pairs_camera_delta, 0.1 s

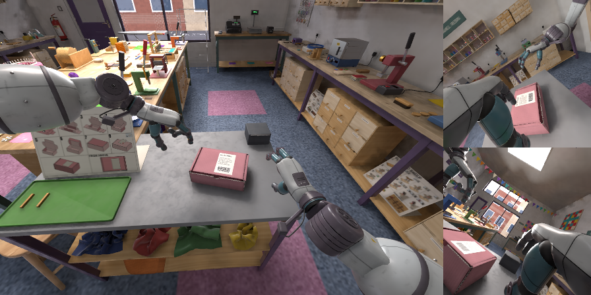R 185 86 590, -11 8 99, -11 -99 7, 80, tips 21 8 153, 30 108 155, 5 108 155. L -166 -16 613, 17 71 68, -97 23 1, 53, tips 22 -7 153, 22 -108 154, 9 -54 93. Base. Head 0 42. Camera 603, 0 -74 -67

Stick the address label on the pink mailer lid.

done
